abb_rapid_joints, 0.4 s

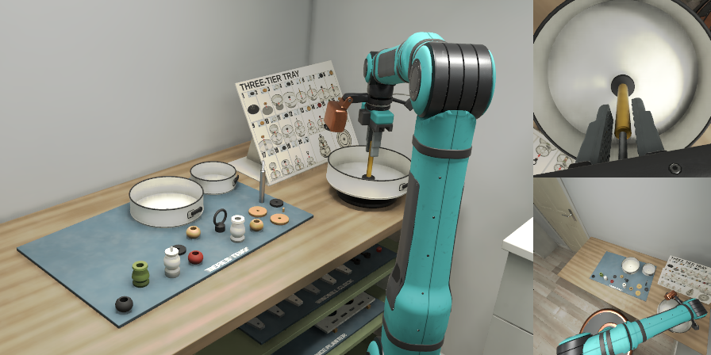R joints 0 -1 109 0 72 -103, 631 -1 885, 0 0 -100, -97 -22 0, 22. Camera -835 310 1497, 90 -2 -43, 0 -100 4
MoveAbsJ [0.1,-1.4,109.3,0.0,71.7,-102.9], vmax, fine, tool0;
g_MoveTo 22.1;

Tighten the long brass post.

MoveAbsJ [0.2,-1.2,109.1,0.2,72.1,-164.9], vmax, fine, tool0;
